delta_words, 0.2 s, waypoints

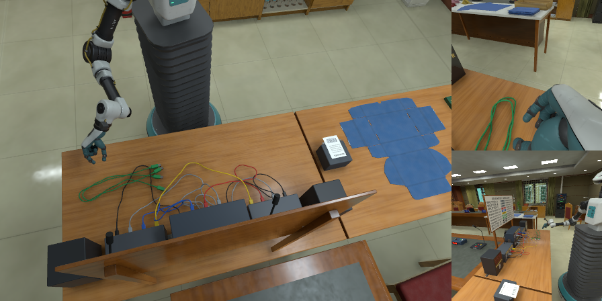R -441 1119 497, 21 81 -55, -95 2 -32, 14, tips 15 26 124, 15 67 125, 7 44 74, -10 40 66, -21 39 59. Base. Camera 1231, 7 89 45, 100 -8 0

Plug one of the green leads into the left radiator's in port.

R right 38 down 7 near 11 tipnear 1 ccw 10 close 1t500500500i500500500m500500500r500500500l500500500 B500500500
